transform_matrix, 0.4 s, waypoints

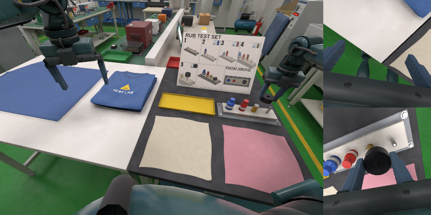R 426 -573 917, 1 0 -100, -57 -82 0, 45. L 510 119 1049, 0 0 -100, 0 -100 0, 110. Base. Camera 109 -21 1280, 70 -18 -69, -25 -97 0
right matrix: 0.820 -0.572 0.006 0.426 -0.572 -0.820 0.001 -0.573 0.004 -0.004 -1.000 0.917; gripper: 0.045
left matrix: 1.000 0.000 0.000 0.510 0.000 -1.000 0.000 0.119 0.000 0.000 -1.000 1.049; gripper: 0.110
base: 0.000 0.000 0.000

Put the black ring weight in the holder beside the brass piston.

right matrix: 0.821 -0.572 0.005 0.409 -0.572 -0.821 -0.004 -0.608 0.006 0.000 -1.000 0.899; gripper: 0.035
left matrix: 1.000 0.001 0.000 0.510 0.001 -1.000 0.000 0.119 0.000 0.000 -1.000 1.049
